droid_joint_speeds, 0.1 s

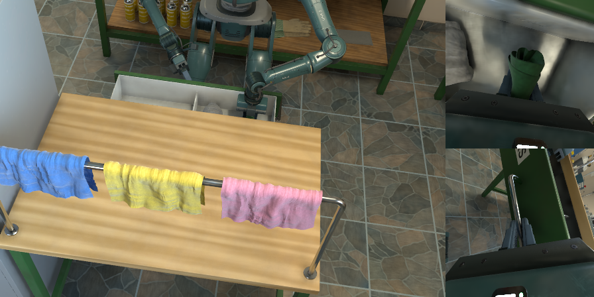R joints -38 36 -20 122 -142 11 -95, 283 -131 696, 68 57 -46, 56 0 83, 12. L joints 62 31 -92 94 64 -76 66, 429 114 694, 1 0 -100, 1 100 0, 25. Torso joints 335. Base. Camera 1755 58 2210, -61 -2 -79, -11 99 7

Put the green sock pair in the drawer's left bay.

[0.00, 0.00, 0.00, 0.00, 0.00, 0.00, 0.00, 1.00, -0.03, -0.05, -0.01, -0.05, -0.03, 0.02, 0.00, 0.78, 0.000, 0.000, 0.000, 0.00]
